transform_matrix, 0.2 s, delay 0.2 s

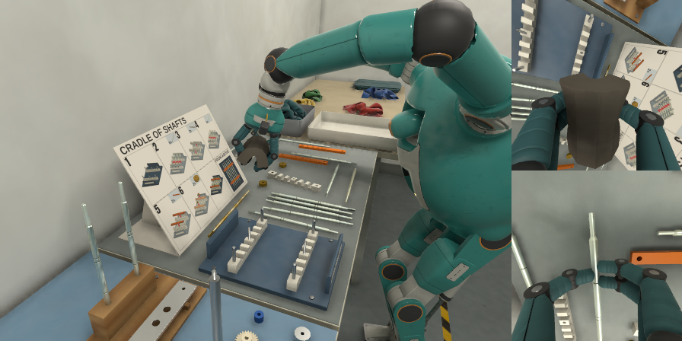R 588 -304 45, 2 -1 -100, -97 26 -2, 3, tips 0 -11 129, 12 8 130, -12 9 130. L 580 262 219, 27 0 -96, 96 0 27, 16, tips 0 17 143, 12 -17 145, -12 -16 145. Base. Camera 493 998 554, 9 -90 -43, -99 -11 1
right matrix: -0.258 -0.966 0.017 0.588 -0.966 0.258 -0.010 -0.304 0.005 -0.019 -1.000 0.045; gripper: 0.003; thumb: 0.000 -0.011 0.129; index: 0.012 0.008 0.130; middle: -0.012 0.009 0.130
left matrix: 0.004 0.964 0.267 0.580 1.000 -0.004 0.000 0.262 0.002 0.267 -0.964 0.219; gripper: 0.016; thumb: 0.000 0.017 0.143; index: 0.012 -0.017 0.145; middle: -0.012 -0.016 0.145
base: 0.000 0.000 0.000

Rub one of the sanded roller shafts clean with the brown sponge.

right matrix: -0.258 -0.966 0.018 0.587 -0.966 0.258 -0.007 -0.305 0.002 -0.019 -1.000 0.041; gripper: 0.000; thumb: 0.000 0.006 0.117; index: 0.012 -0.006 0.123; middle: -0.012 -0.008 0.117
left matrix: 0.004 0.964 0.267 0.580 1.000 -0.005 0.001 0.262 0.002 0.267 -0.964 0.219; gripper: 0.020; thumb: 0.000 0.019 0.145; index: 0.012 -0.018 0.146; middle: -0.012 -0.018 0.147
